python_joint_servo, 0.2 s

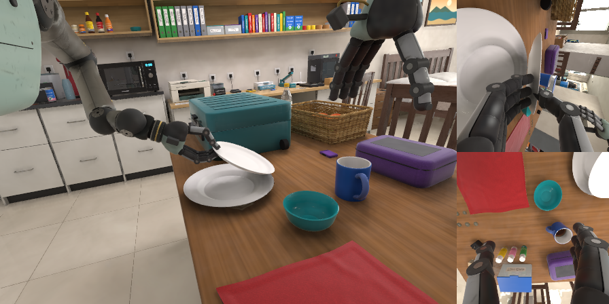R joints 115 -2 -126 61 -70 40 62, 639 -30 287, 0 0 -100, 0 100 0, 126, tips 0 -75 145, 23 74 147, 0 74 147, -23 74 147. L joints -8 79 -65 136 52 -25 -139, 420 288 129, 89 -17 -43, 42 -7 90, 0, tips 0 8 144, 23 -7 145, 0 -9 144, -23 -8 145. Torso joints 738. Camera 291 -343 355, 25 90 -35, 95 -29 -8
right.servo_j([2.015, -0.034, -2.201, 1.059, -1.219, 0.695, 1.074])
right.gripper.move(0.126)
right.move_thumb(0.000, -0.075, 0.145)
right.move_index(0.023, 0.074, 0.147)
right.move_middle(0.000, 0.074, 0.147)
right.move_ring(-0.023, 0.074, 0.147)
left.servo_j([-0.134, 1.387, -1.136, 2.366, 0.903, -0.433, -2.423])
left.gripper.move(0.000)
left.move_thumb(0.000, 0.008, 0.144)
left.move_index(0.023, -0.007, 0.145)
left.move_middle(0.000, -0.009, 0.144)
left.move_ring(-0.023, -0.008, 0.145)
torso.move(0.738)

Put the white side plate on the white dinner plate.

left.servo_j([-0.211, 1.367, -1.181, 2.395, 1.018, -0.363, -2.526])
left.move_thumb(0.000, -0.017, 0.128)
left.move_index(0.023, 0.007, 0.138)
left.move_middle(0.000, -0.002, 0.141)
left.move_ring(-0.023, 0.005, 0.139)
